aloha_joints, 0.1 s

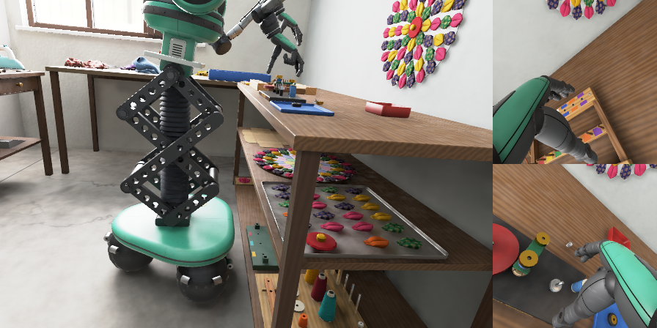R joints 103 30 -103 133 50 -90 107, 376 -8 908, 0 0 -100, 100 -1 0, 96, tips 15 -11 123, 24 105 124, 6 103 125, -10 40 66, -22 40 59. L joints 30 58 13 117 61 -99 16, 468 392 1051, 0 0 -100, -100 0 0, 96, tips 15 12 123, 21 -106 124, 4 -106 125, -13 -107 122, -28 -104 102. Torso joints 232. Base. Camera 119 -1169 916, 12 94 -31, 99 -10 9
[0.518, 1.020, 0.227, 2.035, 1.059, -1.733, 0.284, 1.00, 0.015, 0.012, 0.123, 0.021, -0.106, 0.124, 0.004, -0.106, 0.125, -0.013, -0.107, 0.122, -0.028, -0.104, 0.102, 1.798, 0.526, -1.797, 2.330, 0.877, -1.564, 1.873, 1.00, 0.015, -0.011, 0.123, 0.024, 0.105, 0.124, 0.006, 0.103, 0.125, -0.010, 0.040, 0.066, -0.022, 0.040, 0.059, 0.232, 0.000, 0.000, 0.000]

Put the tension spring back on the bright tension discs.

[0.518, 1.020, 0.227, 2.035, 1.059, -1.733, 0.284, 1.00, 0.015, 0.012, 0.123, 0.021, -0.106, 0.124, 0.004, -0.106, 0.125, -0.013, -0.107, 0.122, -0.028, -0.104, 0.102, 1.798, 0.526, -1.797, 2.330, 0.877, -1.564, 1.873, 1.00, 0.015, -0.012, 0.123, 0.023, 0.105, 0.124, 0.007, 0.106, 0.125, -0.010, 0.041, 0.065, -0.022, 0.040, 0.059, 0.232, 0.000, 0.000, 0.000]
